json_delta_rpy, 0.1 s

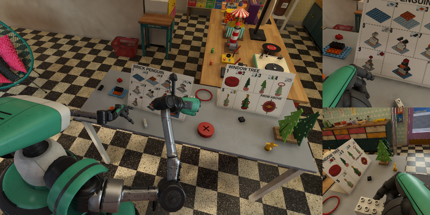R 606 -353 336, 67 24 -70, 34 -94 1, 14, tips 15 26 124, 15 65 125, 7 43 67, -10 40 61, -19 36 57. L 528 -19 91, 43 -52 -74, -76 -65 2, 68, tips 15 9 124, 15 -103 124, 7 -44 74, -10 -40 66, -21 -39 59. Base. Camera 59 -522 929, 56 34 -75, 53 -85 1

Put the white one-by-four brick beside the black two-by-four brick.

{"right": {"grip": 0.00}, "left": {"position": {"x": 1.2, "y": -8.8, "z": -6.7}, "rotation": {"roll": -0.2, "pitch": -0.3, "yaw": 0.9}}}
